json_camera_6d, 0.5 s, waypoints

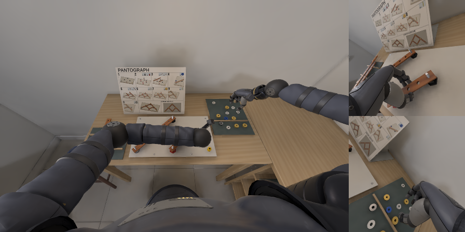R 351 -62 674, 0 61 80, -40 -73 55, 25, tips 15 19 124, 15 75 125, 7 43 74, -10 40 66, -21 39 59. L 40 126 640, 2 58 81, 71 56 -42, 20, tips 16 -29 124, 24 -64 126, 6 -65 125, -10 -43 56, -22 -41 51. Base. Head -9 53. Camera 640, 0 -61 -80
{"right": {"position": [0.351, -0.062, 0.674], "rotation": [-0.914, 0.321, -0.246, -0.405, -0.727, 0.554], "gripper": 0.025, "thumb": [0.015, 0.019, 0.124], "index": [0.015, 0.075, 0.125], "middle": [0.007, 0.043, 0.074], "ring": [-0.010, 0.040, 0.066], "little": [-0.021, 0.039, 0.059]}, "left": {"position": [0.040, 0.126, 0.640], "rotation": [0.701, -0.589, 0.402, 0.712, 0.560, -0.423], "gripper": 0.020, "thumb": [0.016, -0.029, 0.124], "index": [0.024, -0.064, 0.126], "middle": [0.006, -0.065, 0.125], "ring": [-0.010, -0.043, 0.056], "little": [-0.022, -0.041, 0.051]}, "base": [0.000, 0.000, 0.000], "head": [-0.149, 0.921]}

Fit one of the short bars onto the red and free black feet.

{"right": {"position": [0.350, -0.062, 0.674], "rotation": [-0.914, 0.321, -0.246, -0.405, -0.727, 0.554], "gripper": 0.025, "thumb": [0.015, 0.019, 0.124], "index": [0.015, 0.075, 0.125], "middle": [0.007, 0.043, 0.074], "ring": [-0.010, 0.040, 0.066], "little": [-0.022, 0.039, 0.059]}, "left": {"position": [0.040, 0.129, 0.645], "rotation": [0.701, -0.589, 0.401, 0.712, 0.560, -0.423], "gripper": 0.026, "thumb": [0.015, -0.026, 0.124], "index": [0.024, -0.068, 0.126], "middle": [0.006, -0.068, 0.125], "ring": [-0.010, -0.043, 0.055], "little": [-0.021, -0.041, 0.051]}, "base": [0.000, 0.000, 0.001], "head": [-0.148, 0.921]}
